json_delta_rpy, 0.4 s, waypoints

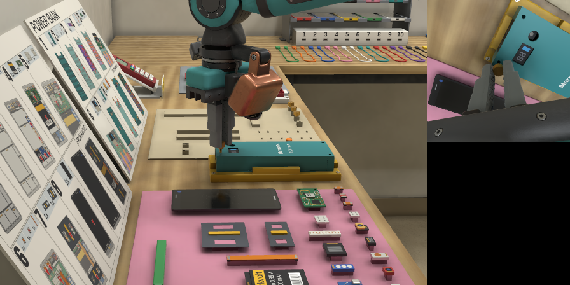R 781 -151 891, 0 0 -100, -61 -80 0, 12. Camera 605 818 1208, 18 -93 -31, -98 -19 1

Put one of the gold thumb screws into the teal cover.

{"arm": {"position": {"x": 0.8, "y": -0.8, "z": -5.7}, "rotation": {"roll": 0.0, "pitch": 0.0, "yaw": 0.1}, "grip": 0.00}}
